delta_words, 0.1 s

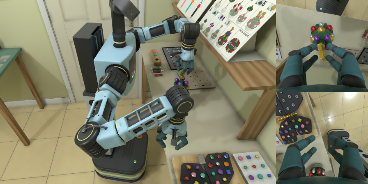R 122 596 398, 0 100 0, -99 0 17, 32, tips 19 -24 131, 19 24 131, -19 23 131, -19 -24 131. L 242 554 814, 0 100 0, -25 0 97, 22, tips 19 19 131, 19 -19 131, -19 -19 131, -19 19 131. Base. Camera 1601, 0 65 76, 100 0 0

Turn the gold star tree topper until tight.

R right 0 tipaway 0 close 1t500501500i500500500m500500500r500500500 L up 10 away 1 ccw 9 close 2t500500501i500502500m500500500r500498499 B500500500
